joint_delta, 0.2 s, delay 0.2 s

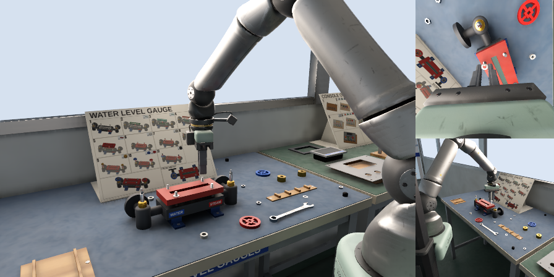R joints 36 32 -7 99 5 49 -61, 439 -349 966, 0 0 -100, -28 96 0, 14. Torso joints 545. Camera 321 473 1262, 12 -96 -24, -99 -12 0

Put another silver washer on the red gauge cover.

R500508501500501492500495
